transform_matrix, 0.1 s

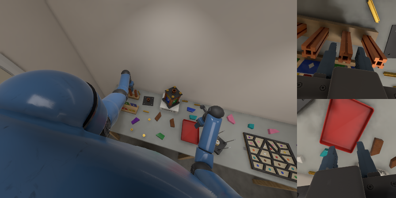R 500 -164 216, 0 0 -100, -73 69 0, 39. L 566 542 131, 5 1 -100, 25 -97 0, 38. Base. Camera 91 36 945, 48 28 -83, 51 -86 0
right matrix: -0.685 -0.728 -0.002 0.500 -0.728 0.685 -0.003 -0.164 0.004 -0.001 -1.000 0.216; gripper: 0.039
left matrix: 0.966 0.254 0.049 0.566 0.253 -0.967 0.012 0.542 0.051 0.001 -0.999 0.131; gripper: 0.038
base: 0.000 0.000 0.000

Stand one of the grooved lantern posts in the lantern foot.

right matrix: -0.685 -0.728 -0.003 0.500 -0.728 0.685 -0.003 -0.163 0.004 0.000 -1.000 0.217
left matrix: 0.966 0.253 0.049 0.566 0.253 -0.967 0.012 0.542 0.050 0.001 -0.999 0.132; gripper: 0.000
